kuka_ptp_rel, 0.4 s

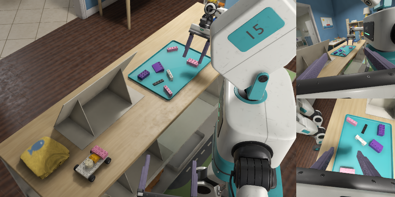R joints 108 115 -104 90 -63 93 -89, 268 -539 99, 23 51 -83, 92 -40 0, 79. L joints -8 45 39 123 -38 90 -48, 281 225 303, 5 -100 -7, -100 -5 0, 128. Torso joints 336. Base. Camera 257 709 1099, 13 -67 -73, -98 -20 0

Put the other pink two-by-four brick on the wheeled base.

R: PTP_REL {A1 -0.57, A2 -6.32, A3 -8.37, A4 -18.92, A5 3.83, A6 -1.28, A7 -15.32}
R: GRIP(79.9)
L: PTP_REL {A1 -0.03, A2 -0.03, A3 0.09, A4 -0.02, A5 0.04, A6 0.06, A7 0.00}
